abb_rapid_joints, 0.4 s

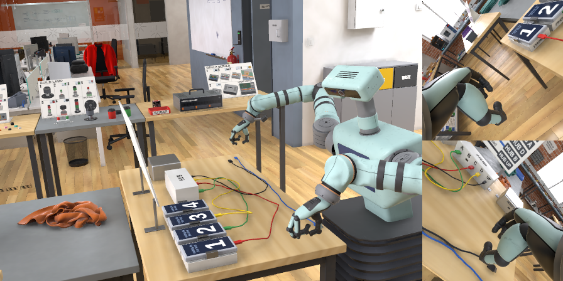R joints 91 142 -92 111 134 -52 -5, 349 -563 113, 0 0 -100, 100 0 0, 13, tips 14 22 90, 14 57 92, 6 36 62. L joints 74 102 -47 123 103 -77 71, 500 336 131, 0 -1 -100, -100 0 0, 14, tips 14 -21 90, 14 -58 92, 5 -36 63. Torso joints 160. Base. Camera 988 1242 696, -26 -92 -28, -96 28 -5
T_ROB_R: MoveAbsJ [91.3,141.5,-91.6,110.6,134.3,-52.2,-4.9], vmax, fine, tool0;
T_ROB_R: g_MoveTo 12.6;
T_ROB_R: Set_thumb [14.0,21.6,90.4];
T_ROB_R: Set_index [14.1,57.1,92.0];
T_ROB_R: Set_middle [5.6,36.5,62.1];
T_ROB_L: MoveAbsJ [74.3,102.3,-47.4,122.9,102.9,-77.1,70.6], vmax, fine, tool0;
T_ROB_L: g_MoveTo 14.1;
T_ROB_L: Set_thumb [14.4,-20.6,90.4];
T_ROB_L: Set_index [14.1,-58.3,91.6];
T_ROB_L: Set_middle [5.4,-36.2,62.7];
Set_torso [160.2];
Set_base [0.0,0.0,0.0];

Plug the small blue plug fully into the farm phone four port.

T_ROB_R: MoveAbsJ [90.7,141.6,-90.7,111.5,133.5,-52.0,-3.6], vmax, fine, tool0;
T_ROB_R: g_MoveTo 12.5;
T_ROB_R: Set_thumb [14.1,21.4,90.5];
T_ROB_R: Set_index [13.8,57.1,91.9];
T_ROB_R: Set_middle [5.6,36.2,61.8];
T_ROB_L: MoveAbsJ [73.8,102.7,-47.5,122.5,102.8,-76.1,69.7], vmax, fine, tool0;
T_ROB_L: g_MoveTo 14.0;
T_ROB_L: Set_thumb [14.5,-20.2,91.3];
T_ROB_L: Set_index [14.0,-58.4,91.5];
T_ROB_L: Set_middle [5.4,-36.3,62.8];
Set_base [-14.3,-100.3,0.0];
